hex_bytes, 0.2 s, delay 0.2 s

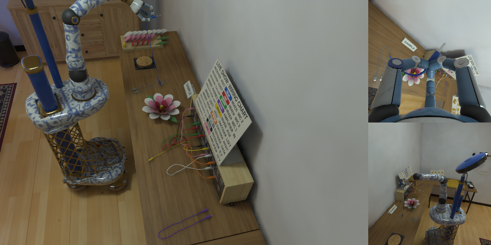R -158 856 1667, 79 61 -3, 26 -38 -89, 0, tips 0 -10 133, 6 2 129, -6 6 134. Base. Camera 1430, 4 74 67, 100 -5 0

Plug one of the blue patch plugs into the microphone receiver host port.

97395068E7918FA7F4FFF800800800800800800800800800800800800
